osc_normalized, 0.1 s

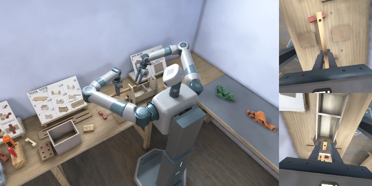R 594 -62 1091, 1 34 -94, -100 3 0, 38. L 600 152 1042, 0 1 -100, 100 -3 0, 17. Base. Camera -550 711 2342, 57 -40 -71, -55 -83 3

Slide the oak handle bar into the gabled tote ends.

[-0.001, -0.041, -0.001, -0.088, 0.002, -0.002, 0.40, -0.008, -0.094, -0.002, 0.000, 0.000, 0.000, 1.00, 0.000, 0.000, 0.000]
